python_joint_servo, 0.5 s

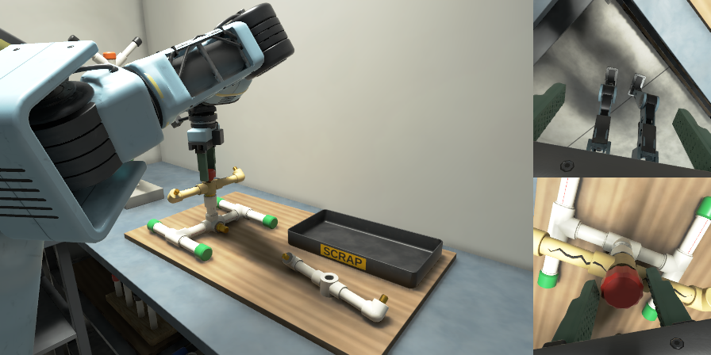R joints 138 34 -125 89 -69 71 136, 555 -229 975, 0 0 -100, 100 -1 0, 49. L joints 120 32 -78 126 103 -99 95, 352 99 1053, 0 0 -100, 0 -100 0, 110. Torso joints 434. Base. Camera -303 -540 1235, 94 17 -30, 17 -98 -4
right.servo_j([2.407, 0.594, -2.175, 1.551, -1.197, 1.240, 2.366])
right.gripper.move(0.049)
left.servo_j([2.091, 0.554, -1.365, 2.193, 1.801, -1.729, 1.666])
left.gripper.move(0.110)
torso.move(0.434)
base.move(0.000, 0.000, 0.000)

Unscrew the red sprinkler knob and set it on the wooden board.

right.servo_j([2.435, 0.569, -2.234, 1.542, -1.148, 1.208, 2.870])
right.gripper.move(0.027)
left.servo_j([2.086, 0.555, -1.368, 2.193, 1.797, -1.726, 1.664])
torso.move(0.435)
